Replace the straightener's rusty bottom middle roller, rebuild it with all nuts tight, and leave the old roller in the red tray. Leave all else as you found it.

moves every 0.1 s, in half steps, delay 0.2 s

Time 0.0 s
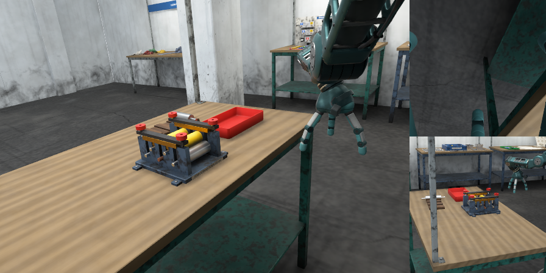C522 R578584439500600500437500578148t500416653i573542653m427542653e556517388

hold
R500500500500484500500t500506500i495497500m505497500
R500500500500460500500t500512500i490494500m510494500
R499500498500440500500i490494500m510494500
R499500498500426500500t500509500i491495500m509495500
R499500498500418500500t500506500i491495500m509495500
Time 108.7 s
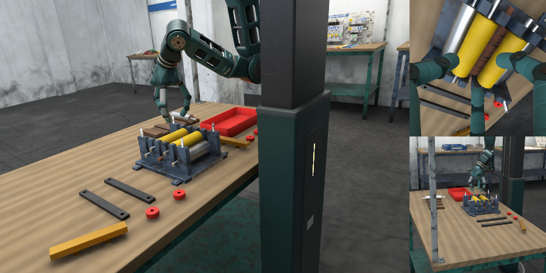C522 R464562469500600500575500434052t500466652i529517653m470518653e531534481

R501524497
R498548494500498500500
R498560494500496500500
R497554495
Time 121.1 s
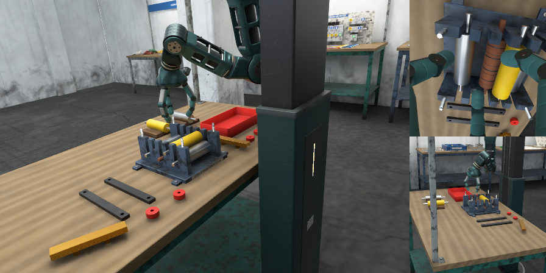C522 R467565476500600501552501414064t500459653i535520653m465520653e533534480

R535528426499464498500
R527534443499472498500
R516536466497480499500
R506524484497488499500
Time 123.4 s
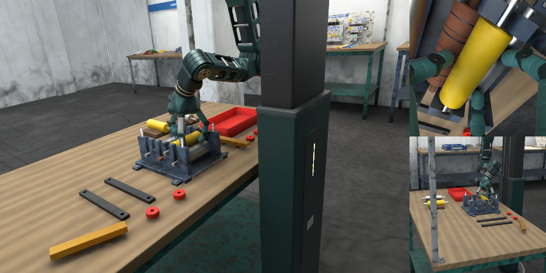C522 R476581458500600500576500435066t500459653i535520653m464521653e535531494

Rt500511500i492495500m509495500
Rt500513504
Rt500524496
Rt500533486i495497500m505497500
Rt500534482i492495498m509495498
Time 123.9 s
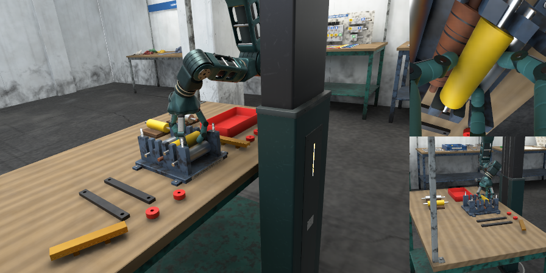C522 R476581459500600500576500435053t500466656i531518653m469518653e535531494

Ri488493497m512493497
Ri485491495m516490495
Ri481489493m519489493
Ri481489493m519489493
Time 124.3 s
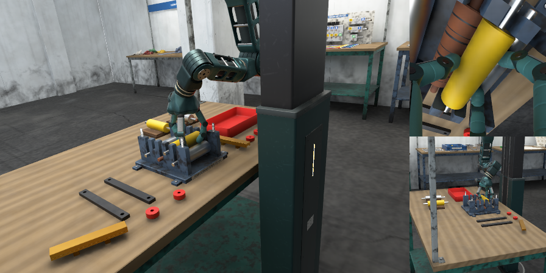C522 R475581459500600500576500435052t500468653i531518654m469518654e535531494

Ri481489493m519489493
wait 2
R502498499
R502492499
R502476499
R501458497
R501446497
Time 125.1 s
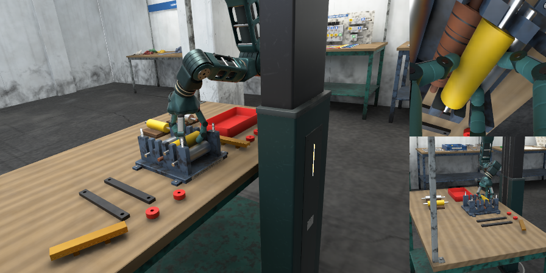C522 R476581459500600500576500435051t500468653i530517653m470517653e535531494

R501448497
R502466499
R502482499
hold
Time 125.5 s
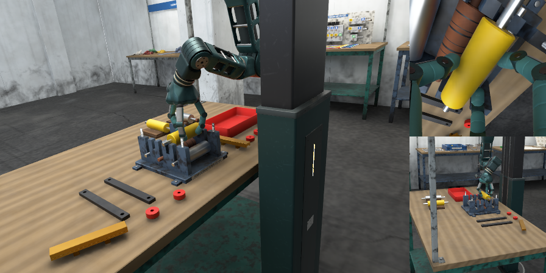C522 R476572458500600499576500435051t500468653i530517653m470517653e533532493

hold
hold
R500496500
R499484503
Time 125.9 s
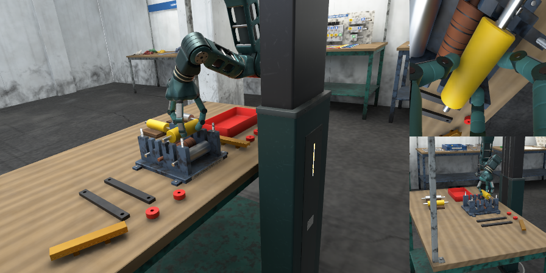C522 R476571458500600500576500435051t500468653i530517653m470517653e533532493

R499460506500504500500
R492450527501514502500
R481458561501528502500
R474472587500536500500
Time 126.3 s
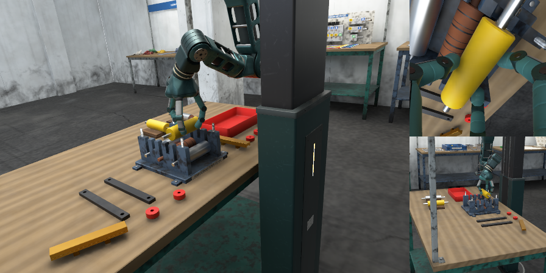C522 R476566459500600499575500434051t500468653i530517653m470517653e533532491

R474478592500538500500
R477482588501538502500
R476484583503540501500
R475488582503540501500
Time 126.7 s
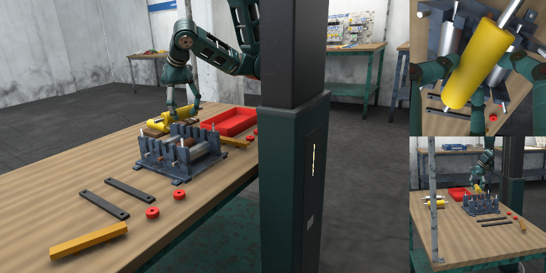C522 R471561474500600499559499419051t500468653i530517653m470517653e536533483

R476492579503538501500
R476500576501538502500
R477506573500540500500
R478514572502540499500
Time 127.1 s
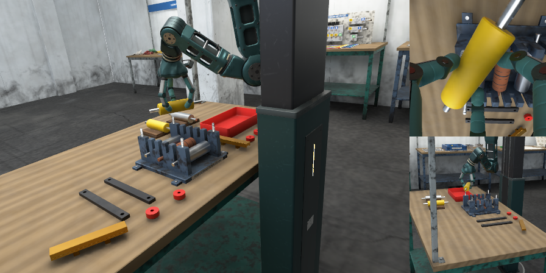C522 R466559491500600499534500406051t500468653i530517653m470517653e530535474

R479520569503538501500
R479522569503538501500
R479522569503540501500
R479524569503540501500
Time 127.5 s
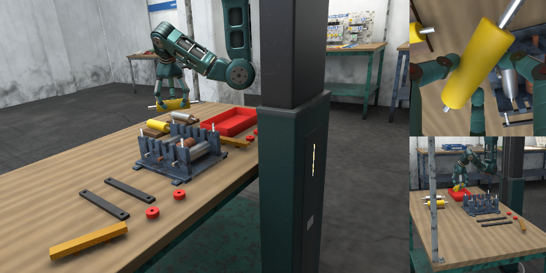C522 R461563508499600499503499400051t500468653i530517653m470517653e517536474

R479524569501538502500
R480524571501538502500
R478524572502538499500
R479524574502538499500
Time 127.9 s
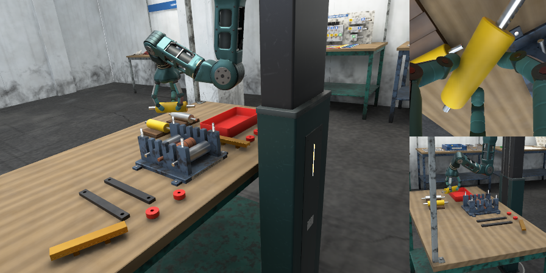C522 R457569522499600500475499403051t500468653i530517653m470517653e507535479

R477524578503538501500
R477530580501540502500
R475536582500540500500
R479540569502534499500
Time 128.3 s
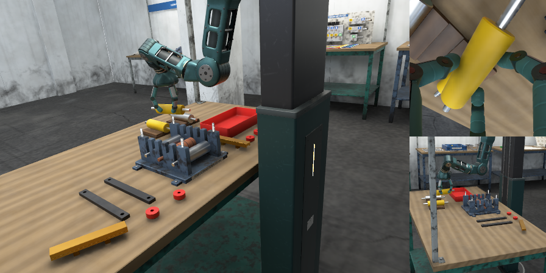C522 R452575538499600500449500414051t500468653i530517653m470517653e496532488

R486542550503526501500
R493534526503516501500
R498514508
hold
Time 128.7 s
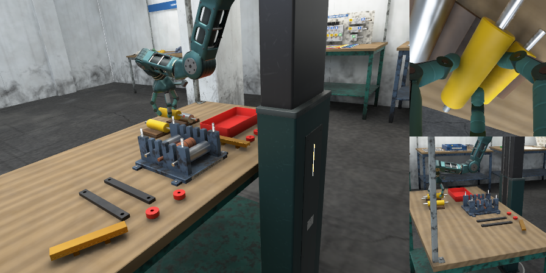C522 R448585552499600500431500428051t500468653i530517653m470517653e488528497

hold
R502496499500500500500
hold
R502496499500502500500
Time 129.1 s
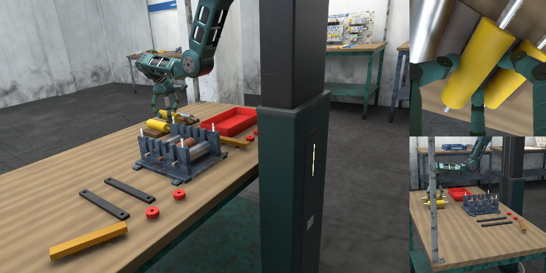C522 R448586552499600501430500428051t500468653i530517653m470517653e488528497

R502502499
R503516498
R502524499
R501522497
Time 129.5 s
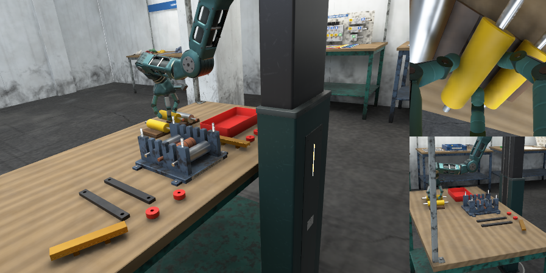C522 R449587552499600501429500429051t500468653i530517653m470517653e488528497

R499512498
R500504500
R500498500
hold
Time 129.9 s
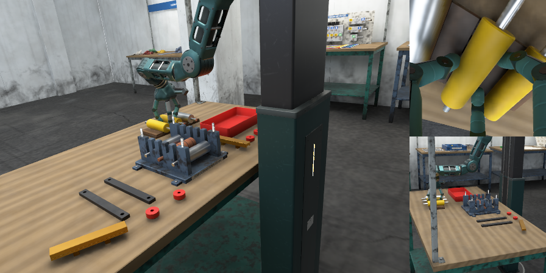C522 R449592552499600500429500429051t500468653i530517653m470517653e488528497

hold
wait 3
R503496501
hold
hold
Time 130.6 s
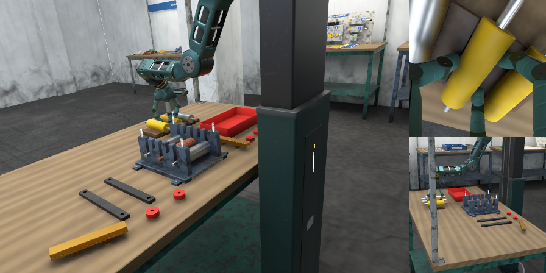C522 R449592552499600501430500429051t500468653i530517653m470517653e488528497

hold
hold
R500498500t500517494i498499500m502499500
R503498501t500501500i499500500m501500500
Rt500499500i501500500m499500500
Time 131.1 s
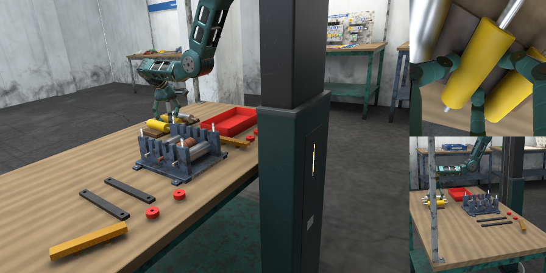C522 R449592552499600500429500429051t500468653i530517653m470517653e488528497

R504498502t500499500i501501500m499501500
Rt500499499i502501499m498501499
R501492502t500499499i503502499m497502499
R502474499t500494499i506504499m494504499
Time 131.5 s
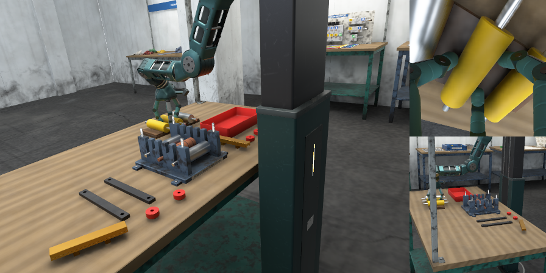C522 R449592552499600501429500429056t500464654i531518654m468518654e488528497

R502454499500498500500i504502499m495503499
R493444497500490500500t500497500i502501500m499501500
R484444494499482498500i499500500
R467456491499472498500t500501500m502499500
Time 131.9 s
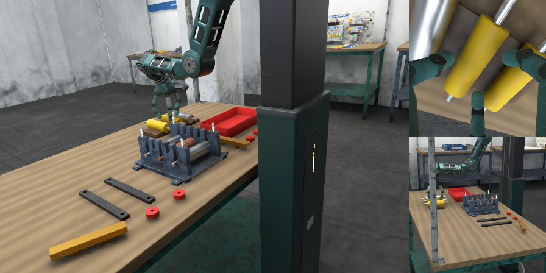C522 R449584552499600501431500427067t500459653i536521653m463521653e488528497

R452470486500466500500
R447480485500462500500
R448482484500460500500
R451482484500460500500
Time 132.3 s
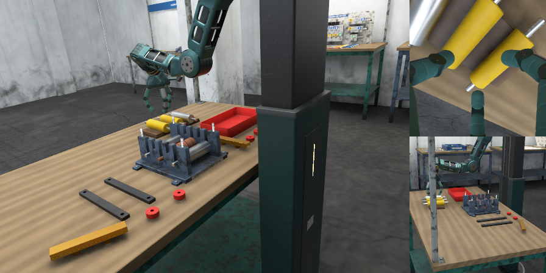C522 R441576550500600501450500414065t500459653i535520653m465520653e485527496

R454482485498462501500
R455484487498462501500
R456484488500460500500
R457484486500460500500
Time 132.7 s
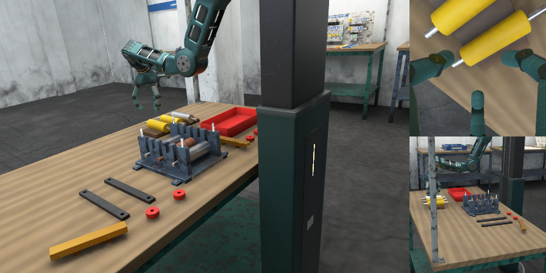C522 R431573547500600500476500403064t500459653i535520653m465520653e482526495

R457484486500462500500
R455484487500462500500
R456484488500462500500
R455484487501462502500
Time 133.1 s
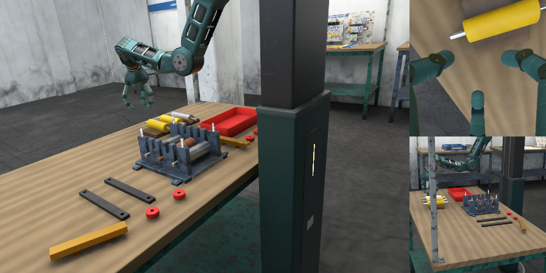C522 R423570544500600500501500400064t500459653i535520653m465520653e480525495

R454482485499462503500
R454482485498460501500
R452482486500460500500
R448480484500462500500
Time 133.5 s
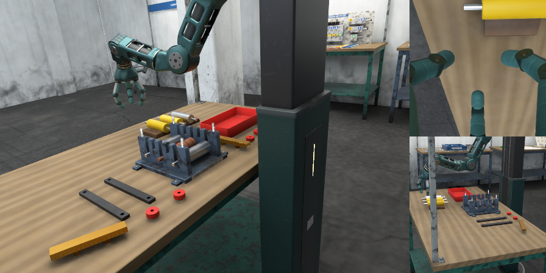C522 R413566541500600500528500404064t500459653i535520653m465520653e476523495

R446480483500464500500
R452482486500468500500
R463486488501476502500
R479492494499488503500
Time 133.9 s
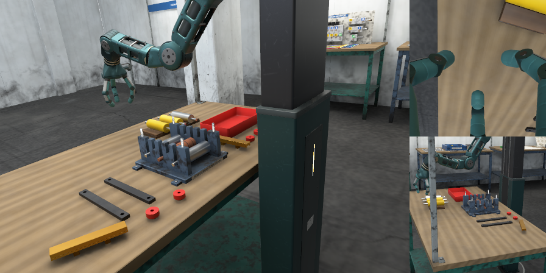C522 R403562538501600500553500415064t500459653i535520653m465520653e471520496

hold
R500500500500500500500
hold
hold
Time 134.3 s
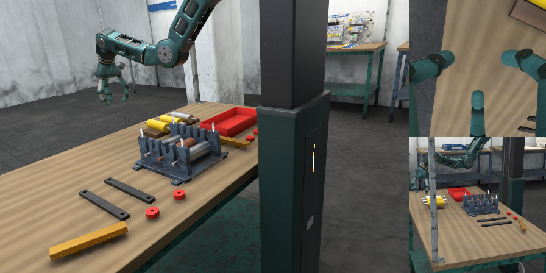C522 R399561537500600500560500420064t500459653i535520653m465520653e468518496

B499500501
B493500509
B480500524
B466499542
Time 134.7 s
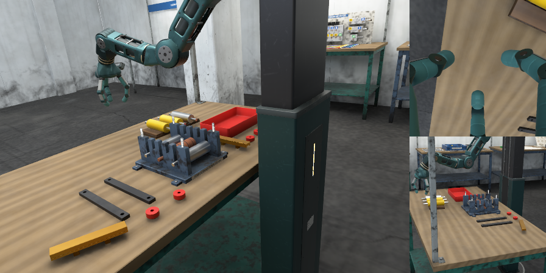C522 R399561537500600500560500420064t500459653i535520653m465520653e468518496

R506494491 B454498557
R508492487 B445497567
R506494491 B441496571
B442496570
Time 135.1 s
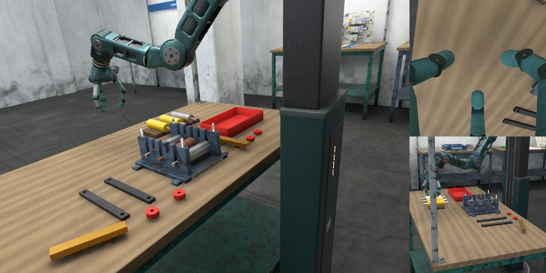C522 R403561504500600500572500430064t500459653i535520653m465520653e478518475

B446497564
B454498554
B465498542
R496502505 B479499526
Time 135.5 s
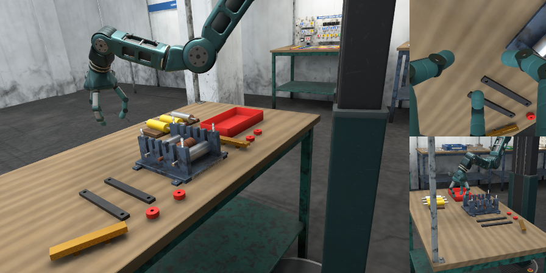C522 R415561469500600501582501443064t500459653i535520653m465520653e491518456

B490499507
R493504507 B489500493
B477500486
B461500479
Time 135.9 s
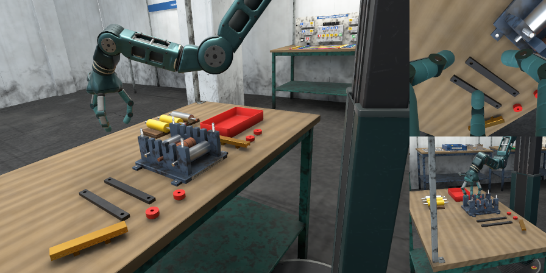C522 R421561458500600501586500448064t500459653i535520653m465520653e501518446

B448501474
R520488494 B440501469
B437502468
R500500500 B438502469
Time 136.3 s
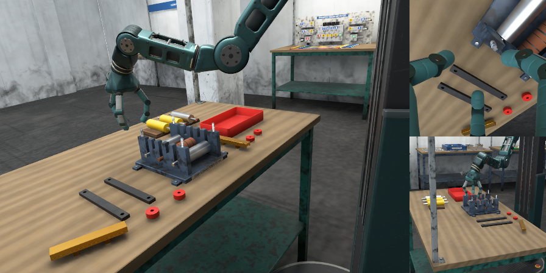C522 R437562462500600500582500443064t500459653i535520653m465520653e513518445

B444501472
B454501478
B467501483
R497502499 B482500490
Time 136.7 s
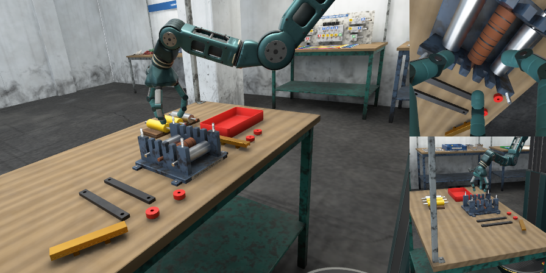C522 R466561463500600500577500436064t500459653i535520653m465520653e542518440

R496502501
hold
hold
hold
